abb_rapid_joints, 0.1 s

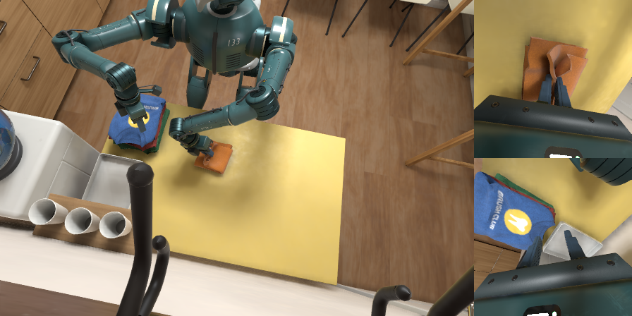R joints 99 48 -74 111 -85 105 -72, 435 -199 972, 18 0 -98, 70 71 12, 44. L joints 107 -3 -121 84 106 -89 73, 429 37 793, 0 47 -88, 9 88 47, 8. Torso joints 261. Base. Camera 776 159 1796, -33 -1 -94, -19 98 6
T_ROB_R: MoveAbsJ [98.7,48.4,-73.6,111.3,-85.4,104.8,-71.7], vmax, fine, tool0;
T_ROB_R: g_MoveTo 44.5;
T_ROB_L: MoveAbsJ [106.5,-3.3,-121.4,83.9,106.2,-88.7,73.4], vmax, fine, tool0;
T_ROB_L: g_MoveTo 8.2;
Set_torso [261.3];
Set_base [0.0,0.0,0.0];

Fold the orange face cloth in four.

T_ROB_L: MoveAbsJ [106.3,-4.1,-121.1,83.2,106.3,-89.0,73.5], vmax, fine, tool0;
T_ROB_L: g_MoveTo 5.7;
Set_base [0.0,-0.1,0.0];
